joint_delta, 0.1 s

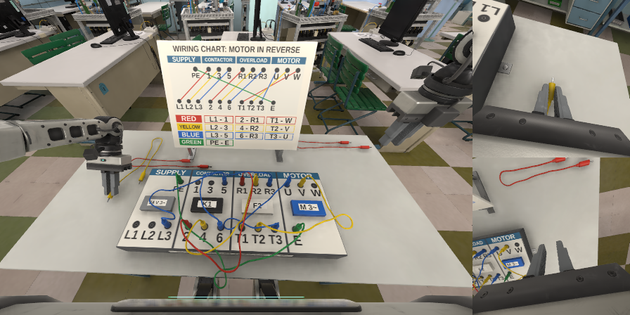R joints 100 75 -94 100 -87 95 -155, 412 -400 215, 0 0 -100, 0 -100 0, 21. L joints 80 48 -116 62 -75 100 8, 365 409 30, -67 7 -74, 7 100 2, 12. Torso joints 428. Base. Head 0 50. Camera 117 0 497, 64 0 -77, 0 -100 0

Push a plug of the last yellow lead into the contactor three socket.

L519545501482461472455488 B500500500 E499500
